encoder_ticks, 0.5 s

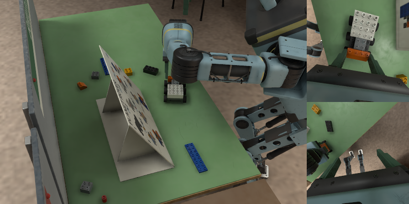R joints 151 36 -90 105 -64 99 -109, 461 -149 265, 0 0 -100, 0 -100 0, 110. L joints 129 18 -100 101 -86 97 1, 467 86 57, -5 26 -96, 99 15 -1, 62. Torso joints 304. Base. Camera 338 1227 981, 14 -71 -69, -98 -20 1
3767,2458,1020,3238,1316,3179,804,110,3517,2256,912,3199,1070,3147,2057,62,304,0,0,2048

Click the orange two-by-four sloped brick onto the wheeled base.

3766,2455,1020,3234,1315,3180,802,110,3501,2254,902,3193,1054,3135,2055,52,304,0,0,2048
